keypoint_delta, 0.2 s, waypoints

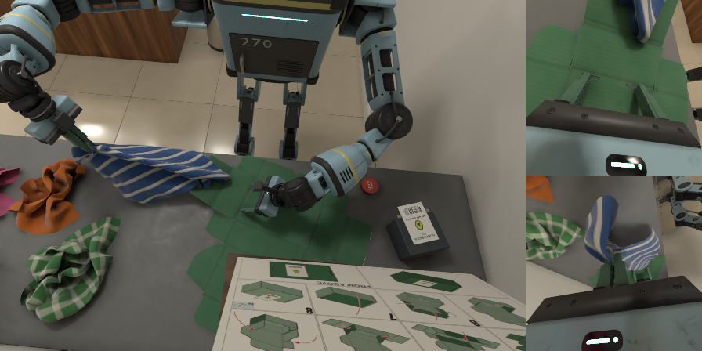R -433 670 411, 35 93 -13, 39 -1 92, 4. L -14 878 354, -63 74 24, 35 0 94, 80. Base. Camera 896, 3 90 44, 100 -3 0

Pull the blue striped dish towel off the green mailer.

R484495501501501503498501494 L500507502504502505500503496 B499500500
